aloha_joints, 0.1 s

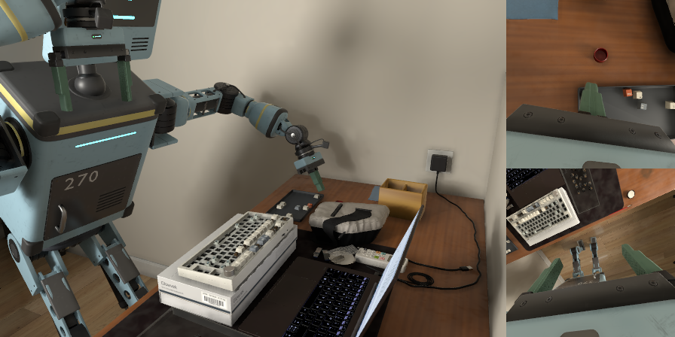R joints 157 32 -78 95 -53 115 -105, 400 -149 1216, 1 0 -100, 0 -100 0, 110. L joints 104 100 -98 91 -77 38 -19, 419 658 794, 50 -2 -87, -5 -100 0, 0. Torso joints 360. Base. Camera 1073 -561 1319, -59 75 -31, 79 61 -2
[1.820, 1.749, -1.702, 1.588, -1.346, 0.660, -0.334, 0.00, 2.744, 0.559, -1.360, 1.658, -0.926, 2.014, -1.832, 1.00, 0.360, 0.000, 0.000, 0.000]

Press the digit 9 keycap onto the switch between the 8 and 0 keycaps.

[1.814, 1.746, -1.713, 1.585, -1.339, 0.640, -0.342, 0.00, 2.744, 0.559, -1.360, 1.658, -0.926, 2.014, -1.832, 1.00, 0.360, 0.000, 0.000, 0.000]
